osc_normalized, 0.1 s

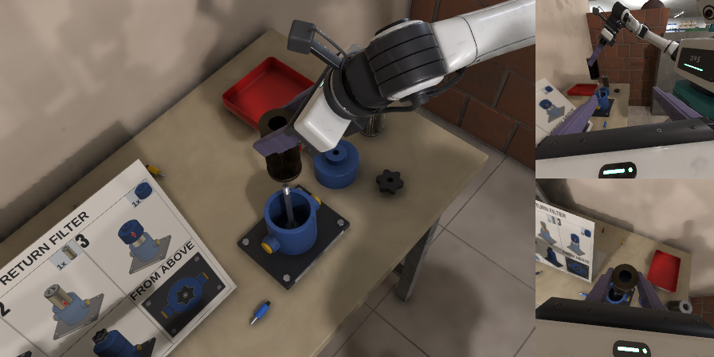R 593 -147 1144, 64 5 -77, 8 -100 0, 53. L 445 182 1128, -7 -98 -20, -99 5 11, 128. Camera 305 171 1695, 38 -38 -84, -81 -57 -12

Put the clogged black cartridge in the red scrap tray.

[0.077, -0.113, 0.007, -0.007, 0.002, -0.024, 0.33, 0.000, 0.000, 0.000, 0.000, 0.000, 0.000, -1.00]
